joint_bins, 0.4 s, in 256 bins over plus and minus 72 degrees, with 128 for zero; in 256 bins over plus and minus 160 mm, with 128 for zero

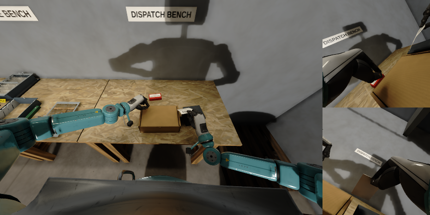R joints 28 46 -83 107 -84 -64 130, 439 -129 179, 86 32 -40, 42 0 91, 0, tips 15 41 123, 17 51 125, 7 45 63. L joints 53 47 -86 99 -31 -16 107, 509 103 144, 37 -44 -82, -74 40 -55, 0, tips 15 -38 124, 18 -49 125, 6 -44 69. Torso joints 491. Base. Head 2 51. Camera 98 3 642, 63 3 -78, 4 -100 0

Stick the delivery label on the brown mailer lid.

126 94 131 114 134 118 108 0 128 128 128 128 128 128 128 128 128 128 128 128 128 128 128 128 0 128 128 128 128 128 128 128 128 128 128 128 128 128 128 128
